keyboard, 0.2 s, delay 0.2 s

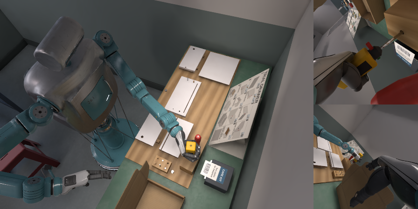R -335 864 187, 41 91 10, 88 -42 22, 96, tips 15 -12 123, 21 106 124, 4 106 125. L 104 957 311, 95 7 -31, 31 7 95, 0, tips 16 -49 103, 25 -54 104, 5 -36 88. Base. Camera 1172, -9 85 52, 99 11 0

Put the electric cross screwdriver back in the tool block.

L> f12 w1
